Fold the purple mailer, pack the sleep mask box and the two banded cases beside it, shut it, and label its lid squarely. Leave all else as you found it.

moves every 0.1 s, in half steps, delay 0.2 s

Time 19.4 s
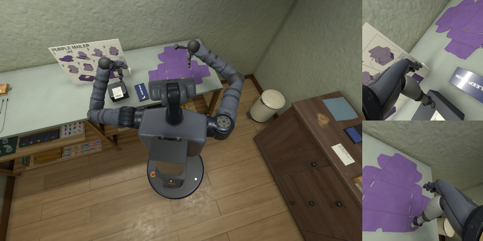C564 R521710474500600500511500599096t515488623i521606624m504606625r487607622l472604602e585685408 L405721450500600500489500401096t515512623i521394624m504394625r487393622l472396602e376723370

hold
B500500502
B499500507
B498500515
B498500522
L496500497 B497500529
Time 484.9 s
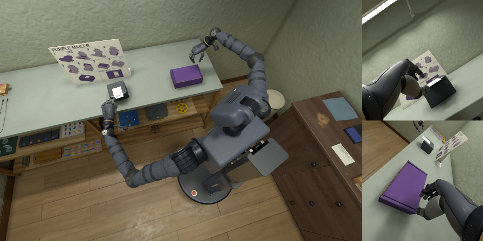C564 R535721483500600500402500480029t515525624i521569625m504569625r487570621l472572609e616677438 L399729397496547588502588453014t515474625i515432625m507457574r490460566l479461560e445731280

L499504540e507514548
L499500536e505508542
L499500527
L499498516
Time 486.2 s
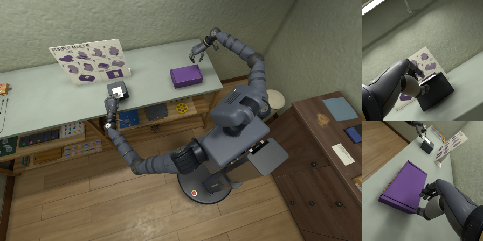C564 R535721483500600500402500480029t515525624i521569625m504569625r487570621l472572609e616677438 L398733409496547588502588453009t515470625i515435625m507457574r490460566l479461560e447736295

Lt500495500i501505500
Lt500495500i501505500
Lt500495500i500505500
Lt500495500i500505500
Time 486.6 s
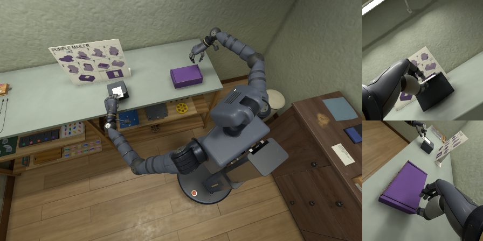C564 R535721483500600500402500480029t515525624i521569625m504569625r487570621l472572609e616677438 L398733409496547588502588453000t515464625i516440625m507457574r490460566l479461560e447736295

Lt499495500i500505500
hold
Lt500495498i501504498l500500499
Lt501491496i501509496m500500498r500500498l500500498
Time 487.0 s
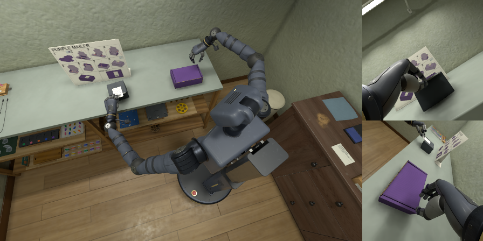C564 R535721483500600500402500480029t515525624i521569625m504569625r487570621l472572609e616677438 L398733409496547588502588453000t515459625i516445626m506457574r490460566l479461560e447736295

Lt501488495i502512495m500500497r500500497l501500497
Lt501490496m500500497r500500497
Lm500500497r500500497l501499497
L502498495m500500497r500500497
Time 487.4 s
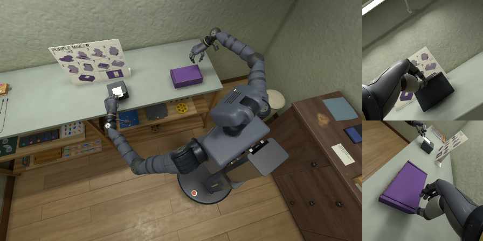C564 R535721483500600500402500480029t515525624i521569625m504569625r487570621l472572609e616677438 L398733409496547588502588453000t515457624i516445625m507457572r490460564l479461557e447736295

L506494488i502511496m500500497r500500497l500500498
L509488478i502512496m500500497r500500497l500500498
L512480470
L512476470m500500497r500499497l500499498
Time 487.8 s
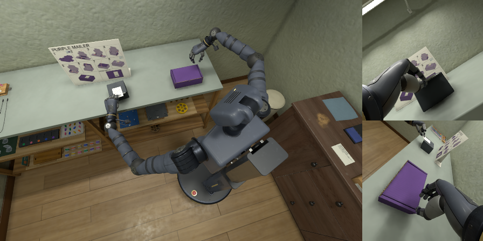C564 R535721483500600500402500480029t515525624i521569625m504569625r487570621l472572609e616677438 L399733409496547588502588453000t515456624i516445625m507457568r490460560l479460555e447736294

L509474473
L510464475
L510450475m500499498r499499499l500499499
L509440478e477464462
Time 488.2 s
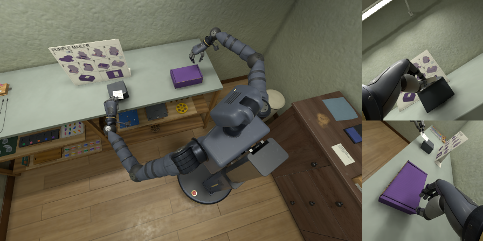C564 R535721483500600500402500480029t515525624i521569625m504569625r487570621l472572609e616677438 L401727402496547588502588453000t515457624i516446625m507456565r490459557l479459552e447736286

L506434484
L503452492t502491497m500499499r500498499
L501480497
hold
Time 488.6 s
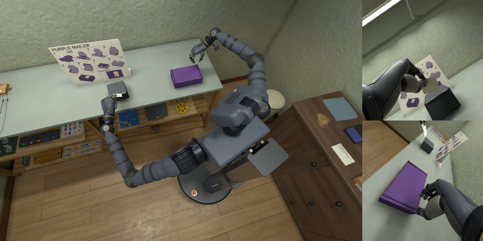C564 R535721483500600500402500480029t515525624i521569625m504569625r487570621l472572609e616677438 L403714398496547588502588453000t515457624i516446625m507455563r490459557l478458551e443729278

hold
L542504522
L583506545501500497500
L601508554
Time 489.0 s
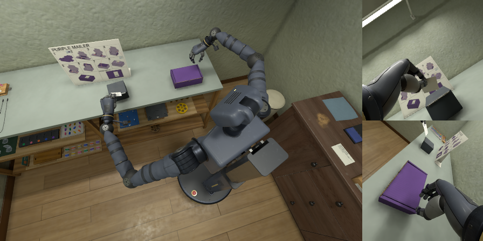C564 R535721483500600500402500480029t515525624i521569625m504569625r487570621l472572609e616677438 L403713398496547588502588453000t515457624i516446625m507455563r490457556l478458551e442727278

L600508552501502497500
L597508551
L597506551501502497500
L597504551503502496500
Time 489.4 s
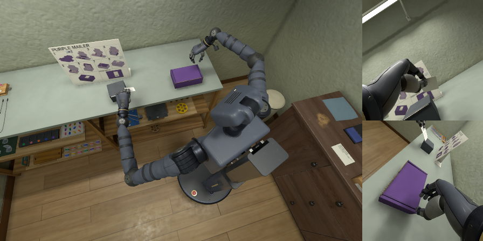C564 R535721483500600500402500480029t515525624i521569625m504569625r487570621l472572609e616677438 L425715410498546589504589454000t515457624i516446625m507455563r490457556l478458551e443729280

L597504551e490490545
L597504551503502496500e494496554
L597504551502502495500e500502560
L599502550502502495500e507508565
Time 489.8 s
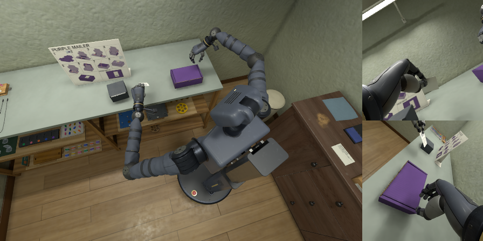C564 R535721483500600500402500480029t515525624i521569625m504569625r487570621l472572609e616677438 L446716421500545589505589455000t515457624i516446625m507455563r490457556l478458551e440727288

L598502548502502495500e516514570
L597502549502502495500e525520572
L597502549502502495500e533524575
L598502548504502494500e542528573
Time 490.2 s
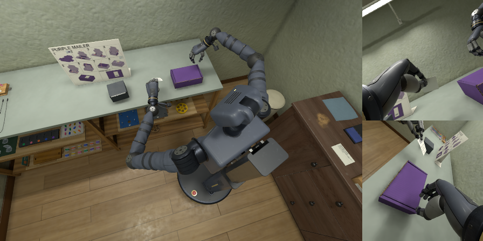C564 R535721483500600500402500480029t515525624i521569625m504569625r487570621l472572609e616677438 L468717433503543590508590456000t515457624i516446625m507455563r490457556l478458551e442728302

L598506548504504494500e550530572
L598508548502504495500e558530570
L597510549502502495500e566530568
L597512549e571528566
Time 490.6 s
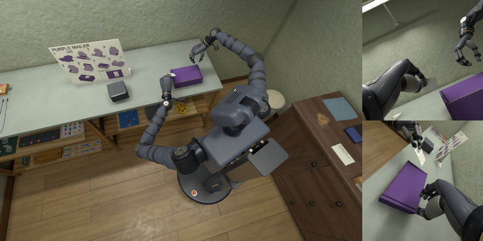C564 R535721483500600500402500480029t515525624i521569625m504569625r487570621l472572609e616677438 L492718445507541591512590458000t515457624i516446625m507455563r490457556l478458551e454736322

L597514549503500496500e577524563
L598514548503502496500e581518559
L590514546501502497500e580512551
L555508527e550506530
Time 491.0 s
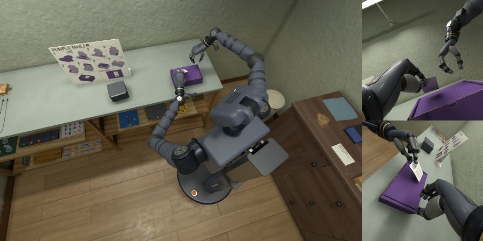C564 R535721483500600500402500480029t515525624i521569625m504569625r487570621l472572609e616677438 L511721455509540591514590460000t515457624i516446625m507455563r490457556l478458551e466740333

L519502507e516502510
hold
hold
hold
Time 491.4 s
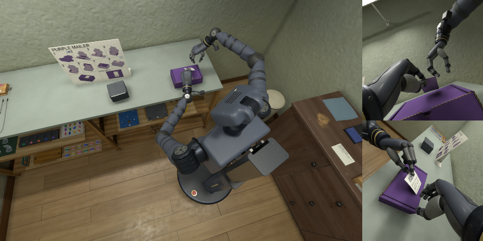C564 R535721483500600500402500480029t515525624i521569625m504569625r487570621l472572609e616677438 L521722460509539591514590460000t515457624i516446625m507455563r490457556l478458551e477742340

hold
L494508501499500498500
L489518501497498499500
L494520501
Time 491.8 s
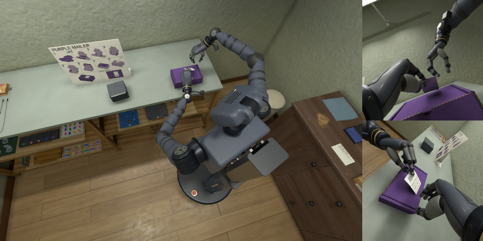C564 R535721483500600500402500480029t515525624i521569625m504569625r487570621l472572609e616677438 L521722460510539591514590460000t515457624i516446625m507455563r490457556l478458551e477742340

L498514501t502492497i502511495
L500506500
hold
hold
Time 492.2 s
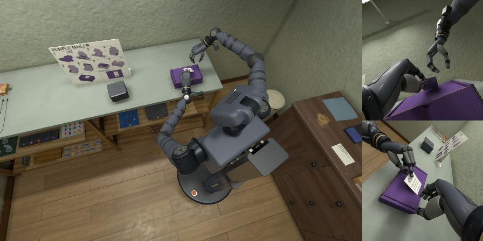C564 R535721483500600500402500480029t515525624i521569625m504569625r487570621l472572609e616677438 L519726460509541591515590459000t515457624i516447625m507455563r490457556l478458551e477743339

hold
hold
R485504492 L502498499
R468508484 L502496499
R459512480 L502496499497500499500
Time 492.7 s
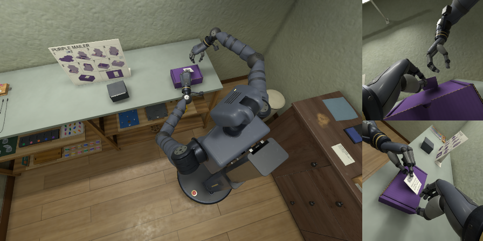C564 R535721483500600500402500480029t515525624i521569625m504569625r487570621l472572609e616677438 L520726460509541591515590459000t516457624i516447625m507455563r490457556l478458551e477743339

R460512481 L500500500496500500500
R462510480e481498502 L501510497
R465510481e479496503 L502520495
R462510480e479496501 L501524493
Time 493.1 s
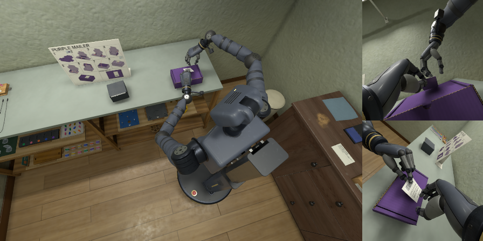C564 R526724478500600500402500480029t515525624i521569625m504569625r487570621l472572609e612678438 L520726460509542590515589457000t516457624i516447625m507455563r490457556l478458551e477742339

R465512481 L501522493
R480520481 L499518494
R498532481 L500514496
R505532487 L501508497
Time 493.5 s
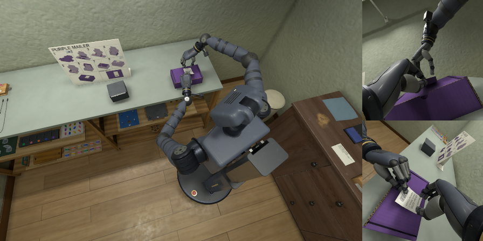C564 R519726474500600500402500480029t515525624i521569625m504569625r487570621l472572609e607677438 L520731459509542590515589457000t516457624i516447625m507455563r490457556l478458551e478745337

R505526491
R502524495 L500500500
R501522497
R502520499
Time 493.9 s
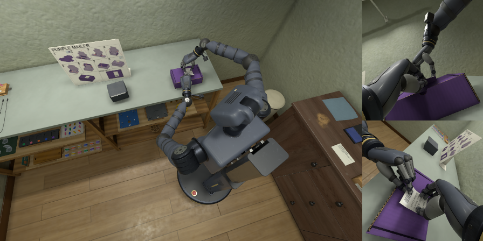C564 R519732472500600500402500480028t515525624i521568625m504569625r487570621l472572609e609680438 L520732458509542590515589457000t516457624i516447625m507455563r490457556l478458551e478746336

R503522501i500502500
Ri500502501
hold
Ri500503501
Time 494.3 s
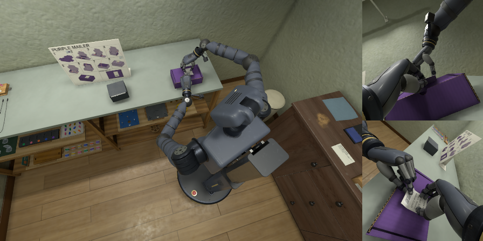C564 R519733471499600500402499480028t515525624i521568625m504569625r487570621l472572609e610681438 L520732458509542590515589457000t516458624i516447625m507455563r490457556l478458551e478746336

Rt501500501
Lt502493498i501508497
Ri500504501 Lt501498499i501503499
Lt500501500i500499500
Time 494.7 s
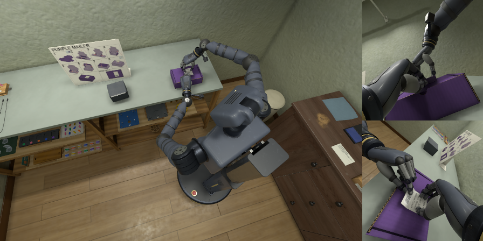C564 R519733471499600500402499480028t515525624i521568625m504569625r487570621l472572609e609681438 L520732458509542590515589457000t516458624i517447625m507455563r490457556l478458551e478746336

Lt500502500i500497500
Lt500502500i499496500
Rt501498501i500504501 Lt501503499i499495500
Lt501506499i499495500m500502504r500502504l500501502
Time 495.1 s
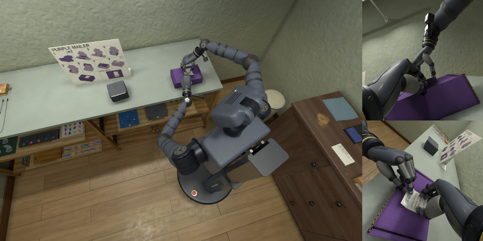C564 R519733471499600500402500480028t515526624i521568625m504569625r487570621l472572609e609681438 L520732458509542590515589457000t515462625i516445625m507455563r490457556l478458551e478746336

Rt501498500 Lt501506500i499496501m500501504r500501503l501502505
R500524500 Lt501506500m500500505r500502507l500501504
Li500498500m500500503
Rt500498500 Lt501505500i500499500m500502505r500500504l500500502
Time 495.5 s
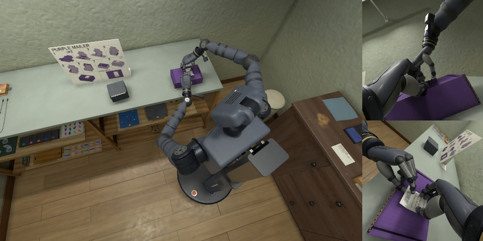C564 R519733471499600500402500480028t515525624i521569626m504569625r487570621l472572609e609680438 L520732458509542590515589457003t515466624i516440625m507456566r490459559l478460555e478745336

Ri500504500 Lt500505500m500502504r500500502
Lt500506501m500501504r500500502
R503522501 L500502500l500500502
Ri500502500 L500500500m499499502
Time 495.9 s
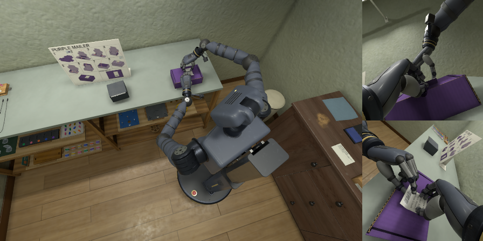C564 R519733471499600500402499480029t515525624i521569625m504568625r487570621l472572609e609681438 L520731458509542590515589457004t515467623i516438625m507458572r490459564l478460557e478745336

Rt500504500i500498500m500499500 Lr500500501
Rt501509499i500495500m500498500 Ll501500501
Rt501511498i500494499 Lt501503501
Ri500494499 Ll501501501
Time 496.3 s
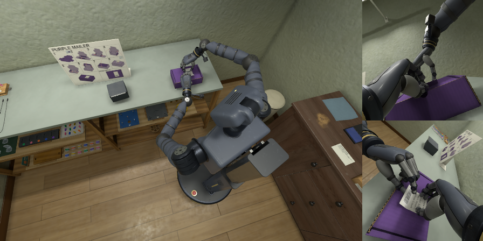C564 R519733471499600500402499480029t515525624i521570625m504568625r487570621l472572609e609681438 L520731458509542590515589457007t515470624i516438625m506457574r490460566l478460559e478745337

Rt500504499i500496499 Lt501502501
Rt500497501i500499500m500502501 L498502501
Rt499490502i500503501m500505501 L499502498
Rt499489502m500506501 L498502496t500502500
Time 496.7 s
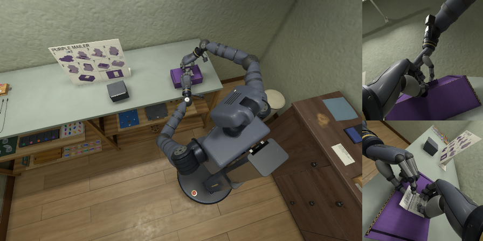C564 R519733471498600500402498480016t516534622i521566624m504565624r487570621l472572609e609681438 L520731458509542590515589457007t515469625i516438625m506457574r490460566l479461560e478745336

Rt499488502i500503501m500506502 L499502494
Rt499488502i500503501m500505502 L498502492
Rt499488502i500503501 L497502495t499501500
Rt499489502i501503501 L499502494t499500500
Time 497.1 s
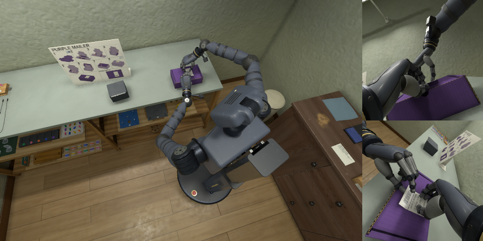C564 R519733471498600500402498480023t516529623i521568625m504568624r487570621l472572609e610681438 L520731456509542590515589457007t516470625i516438625m506457574r490460566l479461560e477745336

Rt499489502i501504501m500504502 L498502492499500498500
L498502490t500499500
Rt498489502 L498504490t500498500
Ri500503501 L498504487
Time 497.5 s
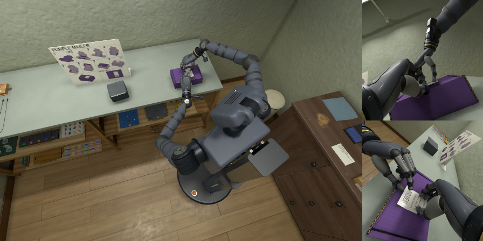C564 R519733471499600500402499480027t516526624i521568625m504569625r487570621l472572609e610681438 L520731454509542590515589457007t515470625i516438625m506457574r490460566l479461560e476746334

Rt498489502 L499500483
L496498473
L494492459
L492476437
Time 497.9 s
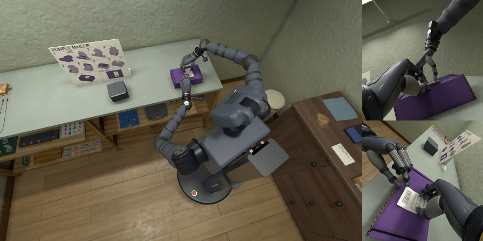C564 R519733471499600500402499480029t515525625i521570626m504569625r487570621l472572609e609681438 L520731450509542590515589457006t515468625i516438625m506457574r490460566l479461560e475747331

Ri499501500 L492464426
L495474452
Ri500500499
hold
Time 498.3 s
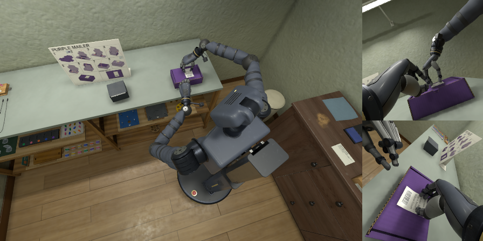C564 R519733471499600500402499480030t515524625i521570626m504570626r487570621l472572609e609681438 L518725436509542590515589457005t515468624i516438625m506457574r490460566l479461560e468747323

Ri500499499
Rt499491500i500499500m500502501
L499502503
L500502504
hold
L498502505
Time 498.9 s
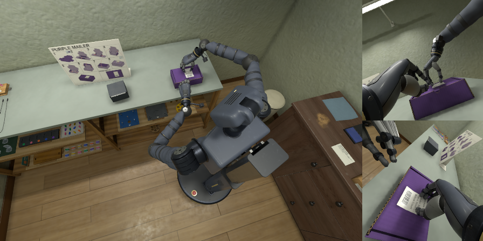C564 R519733471499600500402499480031t515523624i521569625m504569625r487570621l472572609e609681438 L518725435509542590515589457005t515468624i516438625m506457574r490460566l479461560e467747322

Rt499493501
Rt499494501m500502501
hold
R507514506t499495501
R509496505m500501501
R506488513t500496501
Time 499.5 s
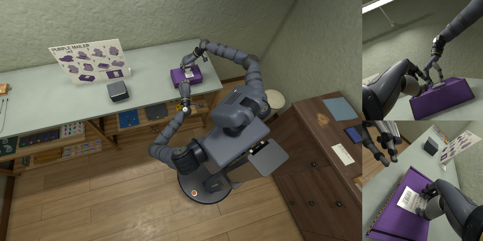C564 R519733471499600500402499480032t515523624i521569625m504570625r487570621l472572609e609681438 L518725436509542590515589457005t515468624i516438625m506457574r490460566l479461560e467747322

R497488526t501503500m500499500
R491500524t501506499m500498499 L502500499
R494520512
Rt500504499
